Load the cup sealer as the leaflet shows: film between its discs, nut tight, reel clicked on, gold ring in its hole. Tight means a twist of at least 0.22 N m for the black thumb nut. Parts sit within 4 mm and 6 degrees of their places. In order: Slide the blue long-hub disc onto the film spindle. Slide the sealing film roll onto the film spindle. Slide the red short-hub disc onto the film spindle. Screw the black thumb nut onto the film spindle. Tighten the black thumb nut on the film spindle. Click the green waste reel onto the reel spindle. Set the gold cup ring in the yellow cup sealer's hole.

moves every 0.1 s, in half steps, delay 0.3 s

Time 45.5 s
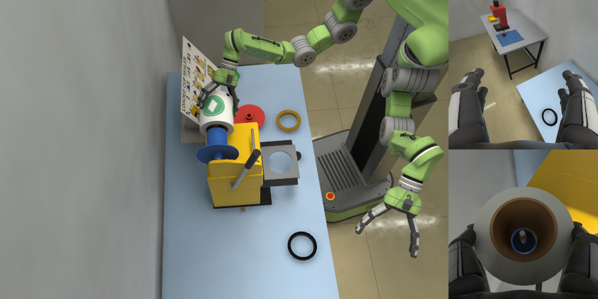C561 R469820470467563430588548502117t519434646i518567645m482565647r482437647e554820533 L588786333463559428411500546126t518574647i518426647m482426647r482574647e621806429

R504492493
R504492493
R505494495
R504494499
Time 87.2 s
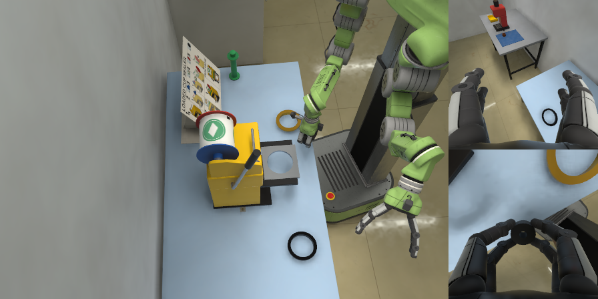C561 R561889476498599487554512583023t519481646i518520646m482519646r482481646e599840551 L588786333463559428411500546126t518574647i518426647m482426647r482574647e621806429

R427432519461508482500e510498478
R409440519460506480500e488502458
R403444519458504479500t499506498i500489497m500494498r500507498e462500454
R403446519458504479500t499505498i500491497m500495498r500505498e442500461
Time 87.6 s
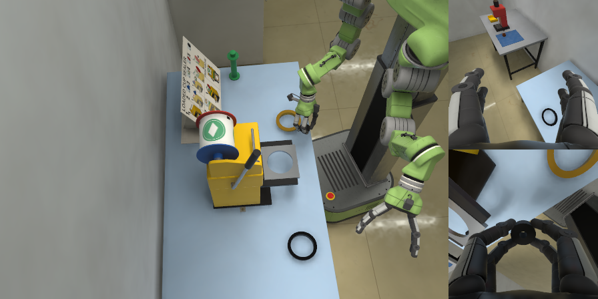C561 R552871479504592461564528572023t519481646i518520646m482518645r482482645e603839553 L588786333463559428411500546126t518574647i518426647m482426647r482574647e621806429

R403444519457504481500m500496499r500505499e423498471
R403444518458506479500
R404442516458508477500
R405444512461510476500
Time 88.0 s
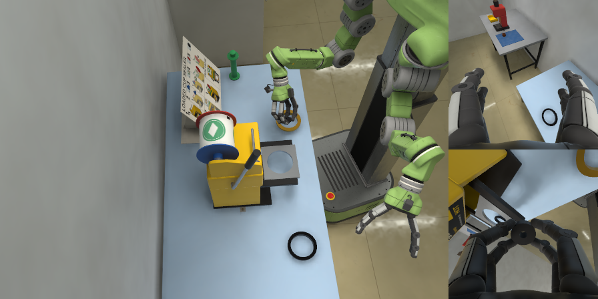C561 R531859482515573434571538559024t518480646i518520646m482519645r482482646e591839545 L588786332463559428411500546126t518574647i518426647m482426647r482574647e621806429

R406446506465514473500t500507498i500490497m500493498r500508498
R405444502468518472500i500488496m500492497r500509497
R406444498471520468500t500508497i500487496m500491497
R406448496473522467500
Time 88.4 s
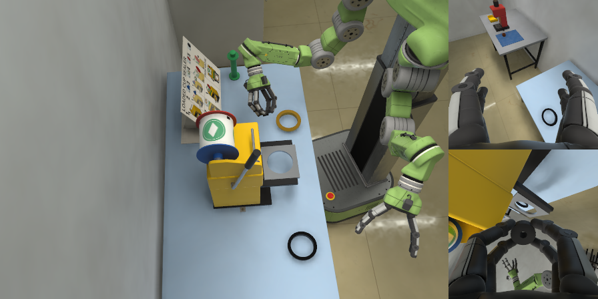C561 R510846484521547414583538541024t518481646i518520646m482519645r482482646e571835544 L588786333463559428411500546126t518574647i518426647m482426647r482574647e621806429

R406448496473522467500
R407448494473522467500
R409450492475522467500
R418454488477520470500
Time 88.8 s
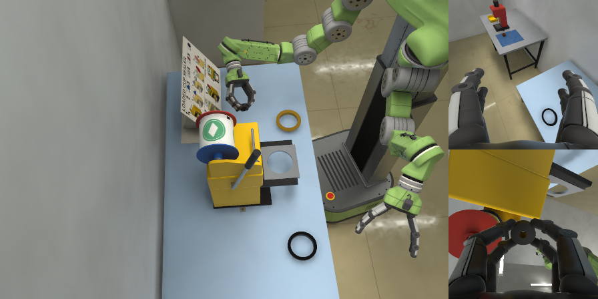C561 R488834483517522404595522522023t519481646i518520646m482518645r482482646e554829545 L588786333463559428411500546126t518574647i518426647m482426647r482574647e621806429

R439464481483516477500
R461476474489512485500
R484488473494508492500
R499496479
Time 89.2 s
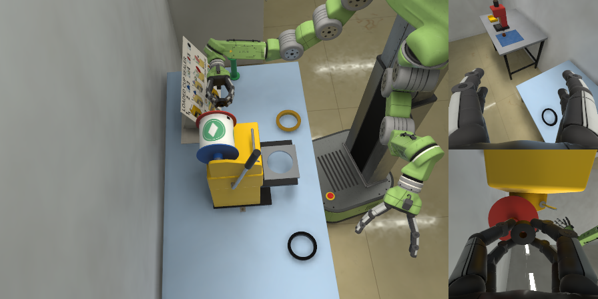C561 R470823480507503400600503507023t519481646i518520646m482518645r482482646e543821545 L587786333463559428411500546126t518574647i518426647m482426647r482574647e621806429

R505500489t499506498i501490496m501494498r501507497
Rt499505498i501492497m501496499r501505498
R502500500i501492497m501496499
Rt500505499m501496499r501505499
